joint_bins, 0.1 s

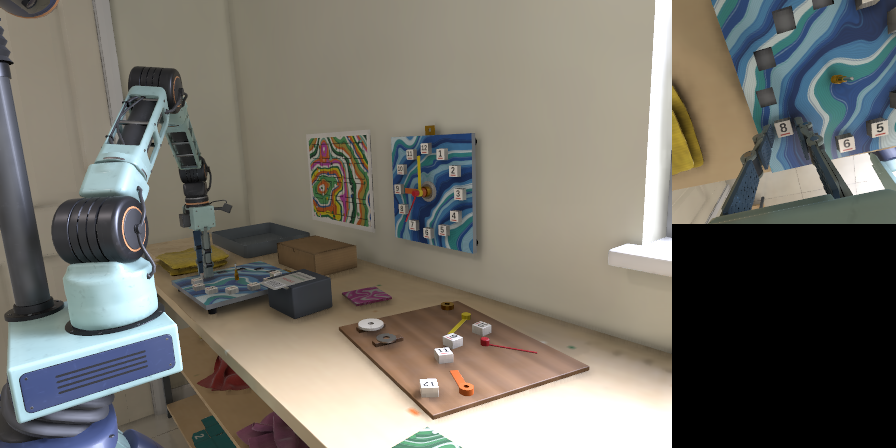R joints -51 43 10 85 -9 53 62, 333 481 57, 0 0 -100, 3 -100 0, 37. Torso joints 306. Base. Camera -68 -820 404, 54 82 -18, 83 -56 -7

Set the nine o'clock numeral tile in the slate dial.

128 126 128 128 128 130 128 68 128 128 128 128
